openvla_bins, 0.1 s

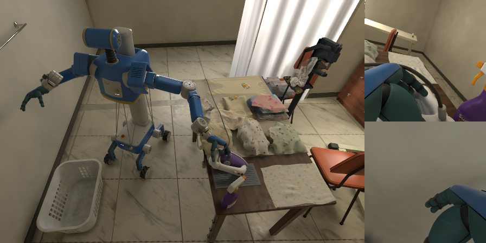R -873 -86 1196, 14 92 -36, -99 15 0, 96, tips 15 -12 123, 21 106 124, 4 106 125. L 211 201 1098, 6 96 -26, -100 6 -3, 45, tips 19 -2 125, 16 -81 126, 6 -44 71. Base. Camera 1837, 0 -69 -73

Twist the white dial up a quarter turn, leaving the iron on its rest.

129 128 128 128 128 128 255 128 128 128 128 128 128 128 128 128 129 132 130 128 128 128 61 128 127 128 128 129 128 128 128 128 128 128 128
